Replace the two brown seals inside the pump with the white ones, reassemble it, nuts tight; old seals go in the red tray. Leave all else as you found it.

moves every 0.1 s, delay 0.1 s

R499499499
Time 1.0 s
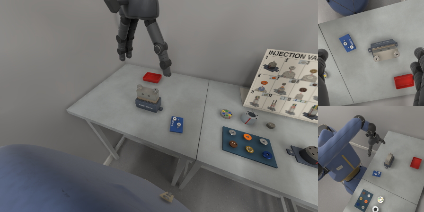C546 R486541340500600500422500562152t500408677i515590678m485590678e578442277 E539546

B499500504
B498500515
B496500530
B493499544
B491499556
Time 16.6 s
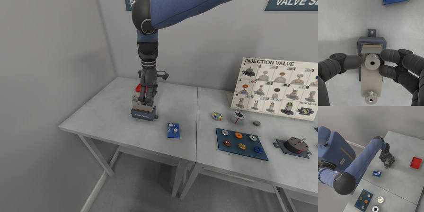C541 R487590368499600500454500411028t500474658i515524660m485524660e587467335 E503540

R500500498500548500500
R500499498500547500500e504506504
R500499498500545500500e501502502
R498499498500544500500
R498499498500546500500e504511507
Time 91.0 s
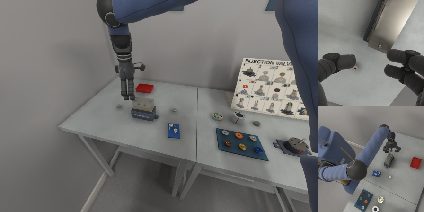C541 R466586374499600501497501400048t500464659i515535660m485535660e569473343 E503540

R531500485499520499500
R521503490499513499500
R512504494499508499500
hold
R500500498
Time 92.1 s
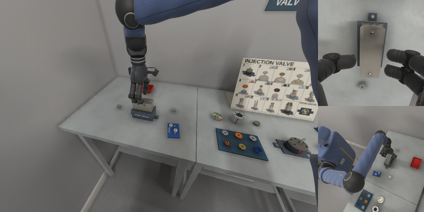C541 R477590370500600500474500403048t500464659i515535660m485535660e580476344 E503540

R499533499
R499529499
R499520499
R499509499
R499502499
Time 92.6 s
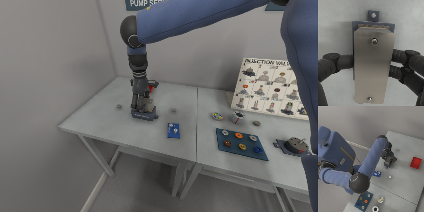C541 R476603370500600500474500403048t500464659i515535660m485535660e579483349 E503540

R499499499
hold
Rt500504500i500496500m500496500
Rt500505500i500495500m500495500
Ri500495500
Rt500505500i500499500m500498500
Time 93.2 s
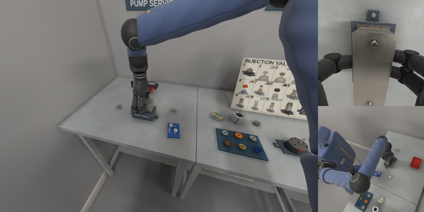C541 R476604370500600500475500403042t500467659i515532660m485532661e579484349 E503540

Rt500504499i500497499m500497499
Rt500512495i500491496m500490496
Rt500519490i500484493m500484492
Rt500521490i500482493m500482492
hold
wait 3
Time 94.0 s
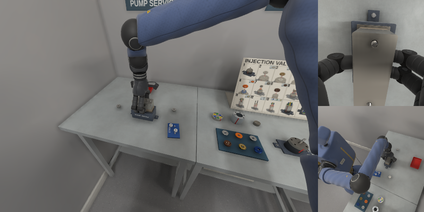C541 R477604370500600500475500403037t500470658i515530659m485530659e579484349 E503540

R499497499
hold
R500497499
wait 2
R499489499
R499479499
R499467499
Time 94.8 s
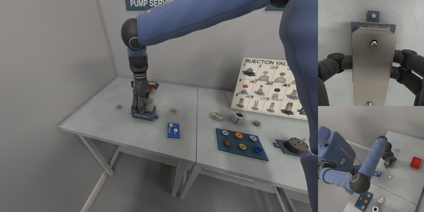C541 R477602370500600500475500403037t500470659i515530660m485530660e580482348 E503540

R499456498e502478485
R499450499e501474482
R499450500e500474482
R500460503e498473480
R502470508e495473479
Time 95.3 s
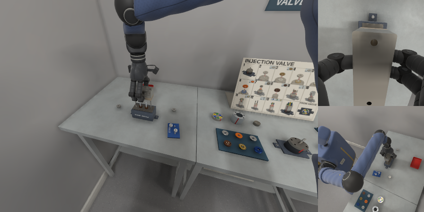C541 R477581370500600500475500403037t500470659i515530660m485530660e580469338 E503540

R504482515e496483487
R506492520e498496497
R509506527e499507506
R511516533e499513511
R512523537e499517514
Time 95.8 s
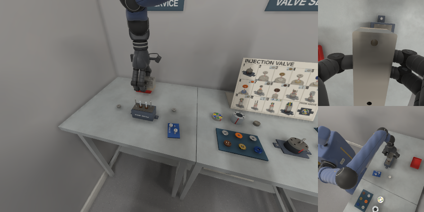C541 R480577379500600500475500403037t500470659i515530660m485530660e579466336 E503540

R512528537e498520516
R512533534e498523518
R511535531e498525518
R509539526e501533522
R507542521
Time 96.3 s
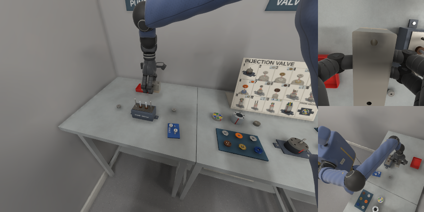C541 R487594398500600499475499403037t500470659i515530660m485530660e578476344 E503540

R504541513
R501536506
R500526500
R500517499
R499509499
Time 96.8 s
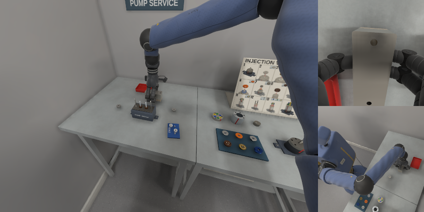C541 R489617405500600499475499403037t500470659i515530660m485530660e579492353 E503540

R499504499
hold
R499497499
hold
hold
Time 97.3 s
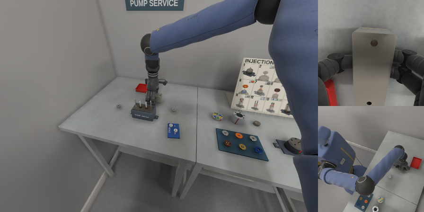C541 R489619405500600500475500403037t500470659i515530660m485530660e579493354 E503540

R499499499t500516493i500487495m500487496
Rt500505498i500495499m500495499
Rt500499500i500501500m500501500
Rt500498500i500502500m500502500
Rt500497500i500503500m500503500
Rt500497500i500503501m500503501
hold
Rt500498500i500501500m500501500
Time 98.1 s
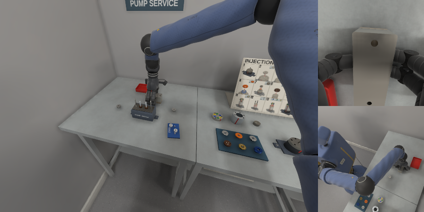C541 R489619405500600500475500403044t500466659i515533660m485533660e579494354 E503540

Ri500501500
Rm500501499
hold
Ri500501500
hold
Ri500502500
R499497499
R499490499
R499482499i500500499
R499470499i500499500e498483491
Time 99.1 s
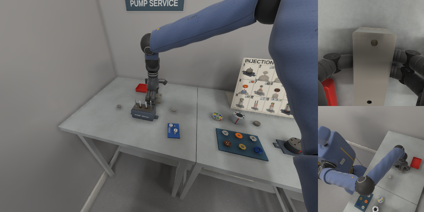C541 R489617405500600500475500403048t500465659i515535660m485535660e579492353 E503540

R499461499
R498456497t500499500
R497458494500499499500
R492463486
R488469477500498500500
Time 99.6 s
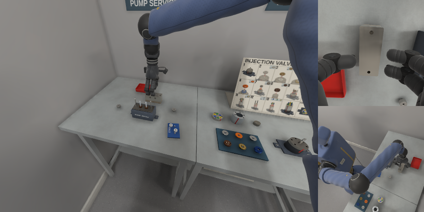C541 R488597404500600500475500403048t500464659i515535660m485535660e579479346 E503540

R483474467500497500500e497483489
R479478459499496500500e494483490
R476483454499496500500
R477489455499496500500
R480495460499496500500
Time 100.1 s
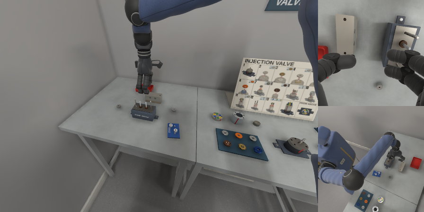C541 R479586384500600501481501402048t500464659i515535660m485535660e577471341 E503540

R483500468
R488505479499498500500
R493508487
R497506494e498502502
R498502497500500500500e499500500
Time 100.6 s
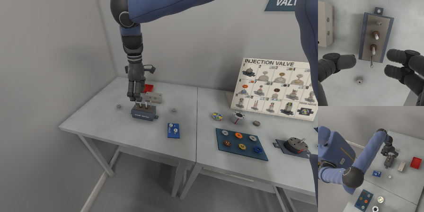C541 R473588372500600500485500401048t500464659i515535660m485535660e575472342 E503540

hold
hold
hold
hold
R500500500
hold
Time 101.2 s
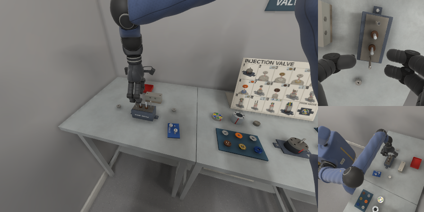C541 R473588372500600500485500401048t500464659i515535660m485535660e575471342 E503540

hold
hold
R498504499t500508500i500492500m500492500
R498508499t500512500i500488500m500488500
R499511499i500488500m500488500
R499510499t500511500i500489500m500489500
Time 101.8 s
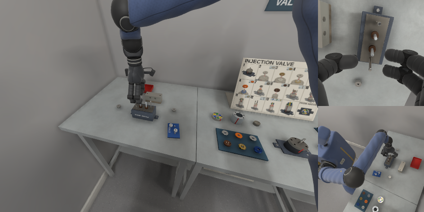C541 R473591372500600500485500401032t500472659i515527660m485527660e575473343 E503540

R499510499t500504497i500496498m500497498
R499509499t500498500i500497500m500498500
R499510499t500499500i500498500m500498500
R499510499t500501501
R499510499t500505500
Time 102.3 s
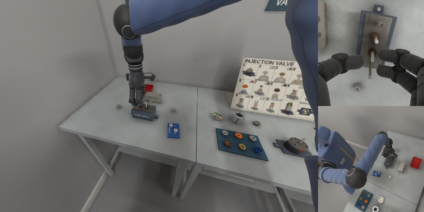C541 R473597372500600500485500401021t500476659i515519660m485520660e574477346 E503540

R499509499t500509496i500493497m500494497
R499510499t500502500i500499500m500499500
R499510499t500505497i500495498m500495498
R499510499t500498502i500503502m500502502
R499509499e499505503
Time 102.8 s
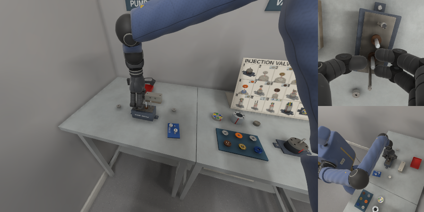C541 R472602372500600500485500401009t500483657i515515659m485516658e574480348 E503540

R499507499t500497502
R499505499
Ri500501500
hold
hold
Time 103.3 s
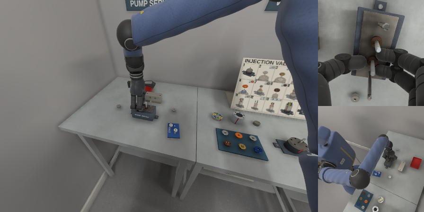C541 R472605372500600500485500401013t500481658i515517659m485517659e573481348 E503540

Rt500505501i500496501m500496501
hold
hold
Rt500499500i500496500m500495500
Rt500498500i500495500m500501500
Rt500500499i500499500m500499500
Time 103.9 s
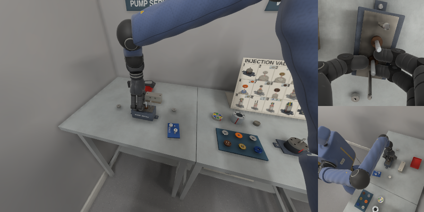C541 R472605372500600500485500401006t500484658i515512660m485513660e573481348 E503540

Rt500503499
Rt500504499i500501500m500499500
Rm500498500
Ri500499500
hold
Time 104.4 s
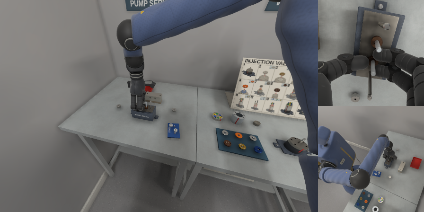C541 R472605372500600500485500401005t500485658i515512659m485513659e573481348 E503540

hold
R500499499
R499497499
R499493499
R499488499
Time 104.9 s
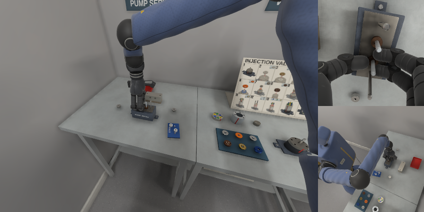C541 R472604372500600500485500401005t500485658i515512660m485513660e574480348 E503540

R499485499
R499485499
R499484499t500502500
R499483499
R499482499
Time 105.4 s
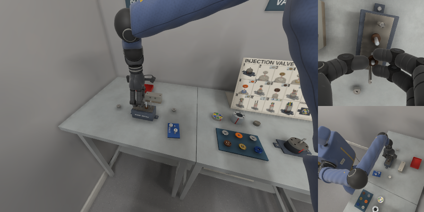C541 R473596372500600500485500401005t500485659i515512660m485513660e575476345 E503540

R499481499e500490493
R499481499e500489493
R499484499e500492495
R499490499
hold
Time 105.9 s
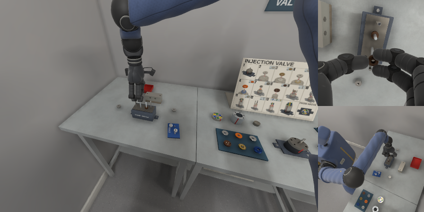C541 R473588372500600500485500401005t500485659i515512660m485513660e575472342 E503540

hold
hold
R498495503500498500500
R498491509500496500500
R499493519500491500500
R499499529500487500500
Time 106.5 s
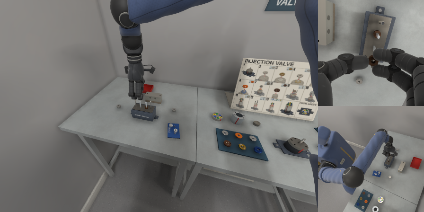C541 R472586375500600500489500401005t500485659i515512660m485513660e574471341 E503540

R499506539500482500500e485503504
R498511545501477500500t500503498i500498499m500497498
R498514547501472500500m500496498
R499515548501467500500
R499515548501463500500e471505505
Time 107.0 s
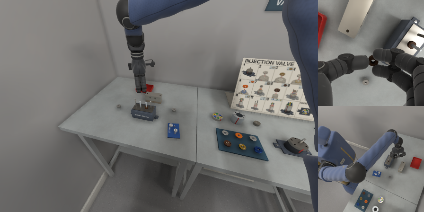C541 R472591397500600499530499405002t500486658i515512659m485511659e564473344 E503540

R499515548502461500500t500502499i500498499m500499500
R498515548502461500500t500501502i500498501m500499502
R498512539502470500500t500503502i500497501m500497502
R499505520502485500500i500497501
Rt500501500i500499500m500499500
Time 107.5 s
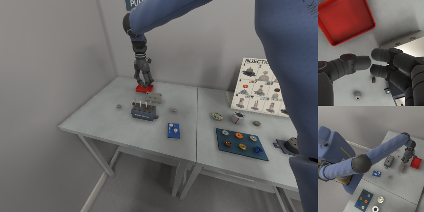C541 R472599419500600499578499438000t500489658i515509660m485509660e551476346 E503540

Rt500503498i500498499m500498498
Rt500503498i500497499m500497498
hold
Rt500502499
R499499499t500501500i500499500m500499500
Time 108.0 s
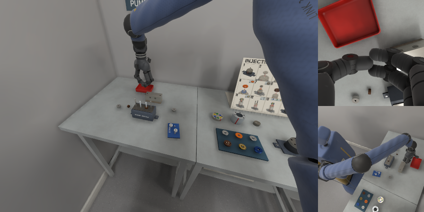C541 R472599421500600500581500441000t500492657i515506659m485506659e550476346 E503540

Ri500501500m500500501
Ri500501500
R497499497t500499500i500502500m500501500
R494499495499501499500t500492501i500508501m500508501
R489500491498503498500t500484501i500516501m500516500
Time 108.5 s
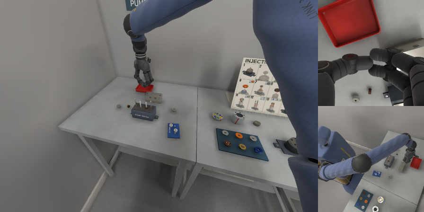C541 R471599420500600500580500440000t500490658i515508660m485508660e549475346 E503540

R484501486497504496500t500482502i500517501m500518501
R479502482497505495500t500487501m500513500
R475502479496507495500t500494500i500506500
R473503475495508495500t500498499
R471504473495508495500
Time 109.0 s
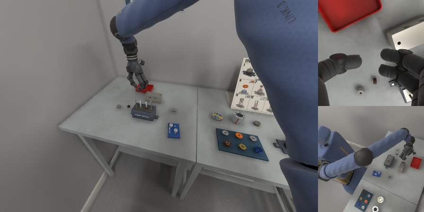C541 R461600410508599493573489432029t500473659i515525661m485525660e536477345 E503540

R471505473495507495500
R472507472495506496500
R476508473497504497500
R479509474498503498500
R484510476
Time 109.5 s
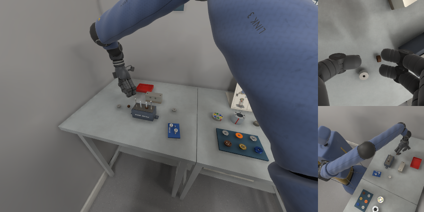C541 R448604396513598485565480427030t500473659i515525660m485525660e523482345 E503540

R489512479499501499500
R495513483
R499513487
R502511491
R503509493
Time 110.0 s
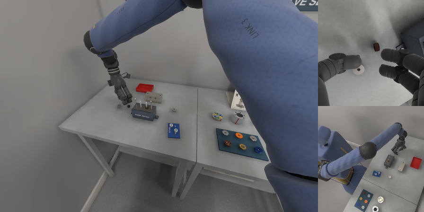C541 R445611389514598484564479426030t500473659i515525660m485525660e523484347 E503540

R502507495
R501507497
R500507498
R500507499
R499505500
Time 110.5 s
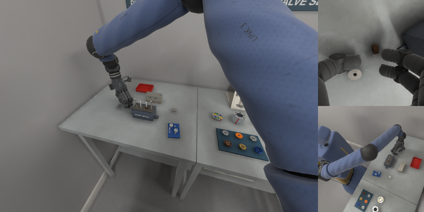C541 R446616387514598484564479426030t500473659i515525660m485525660e525487349 E503540

R498502501
R497500502
R497499503
R496499504
R496498504
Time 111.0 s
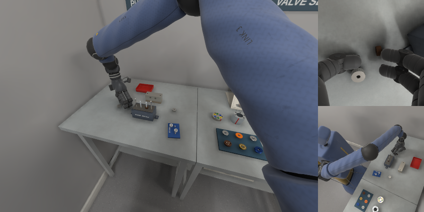C541 R444617389514598484564479426030t500473659i515525660m485525660e523489349 E503540

R496499504
R496499504
R497497503
R499494501
R501492499500501500500
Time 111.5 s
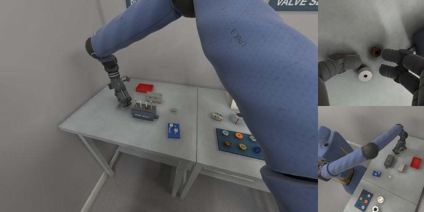C541 R443616391514598484564479426030t500473659i515525660m485525660e520489349 E503540

R502491499501504501500
R503492499501508501500
R505494499502512501500
R505496499503515502500e523504508
R505498499505517503500e529505509
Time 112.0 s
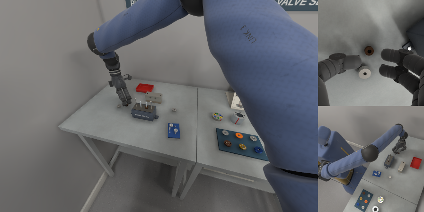C541 R444613391509598485551482416030t500473659i515525660m485525660e529489351 E503540

R505499499506517503500e530506509
R505499498506517503500
R504498498506517503500
R504499499506516502500
R504499499506514501500
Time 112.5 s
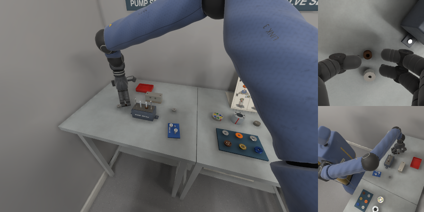C541 R446613391501600494525494403030t500473659i515525660m485525660e541490354 E503540

R502499498505512501500
R501499498503508501500
R499500499501504500500
hold
R499499499
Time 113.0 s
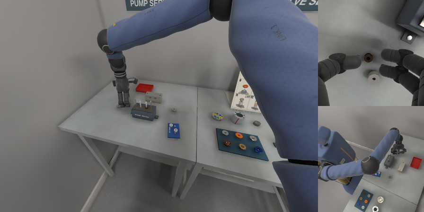C541 R447613391500600500510500400030t500473659i515525660m485525660e546492355 E503540

hold
hold
R497501501500496500500t500506500i500495500m500495500
R495503502500492500500t500507500
R494505503500488500500i500495500m500495500
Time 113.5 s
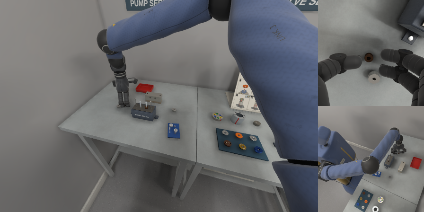C541 R447613391500600499514499401026t500475659i515523660m485524660e546491355 E503540

R495505503501485500500i500496500m500496500
R497506501501488500500t500500499i500498499m500498499
R498507500500493500500t500507495i500492496m500492496
R499508499500497500500t500500499i500498499m500498499
R499508499t500507496i500493497m500493497
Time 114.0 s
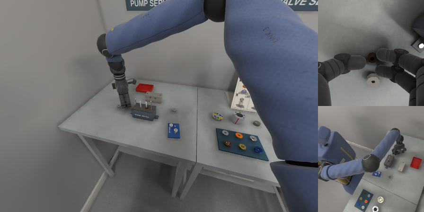C541 R445618393500600500533500405010t500483656i515515658m485515658e542493355 E503540

R499507499t500498503i500503502m500503502
R500505499e497503501
R500502499
hold
Rt500498501
